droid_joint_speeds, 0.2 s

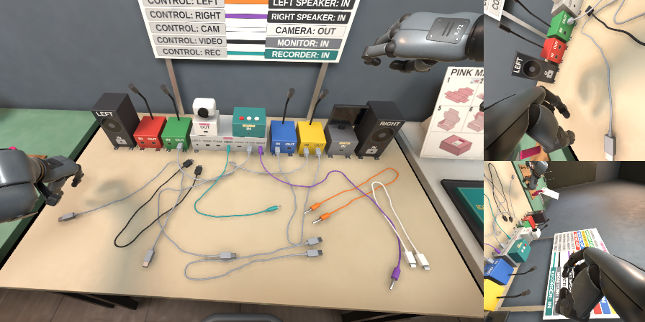R joints 17 60 20 110 -93 68 119, 552 -279 394, 73 -4 -68, 30 92 26, 8, tips 17 29 107, 25 64 108, 6 44 75, -13 41 66. L joints -7 106 -31 118 36 -33 39, 472 502 73, -3 46 -89, -96 24 16, 13, tips 17 -26 124, 25 -67 125, 6 -44 75, -13 -40 67. Torso joints 630. Base. Head 0 50. Camera 127 0 600, 64 0 -77, 0 -100 0

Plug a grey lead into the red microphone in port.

[0.00, 0.00, 0.00, 0.00, 0.00, 0.00, 0.00, 0.91, 0.000, 0.000, 0.000, 0.000, 0.000, 0.000, 0.000, 0.000, 0.000, 0.000, 0.000, 0.000, -0.38, -0.03, 0.11, 0.14, -1.14, -0.45, 1.43, 0.87, 0.000, 0.000, 0.000, 0.000, 0.000, 0.000, 0.000, 0.000, 0.000, 0.000, 0.000, 0.000, 0.000, 0.000, 0.000, 0.00, 0.00, 0.00]
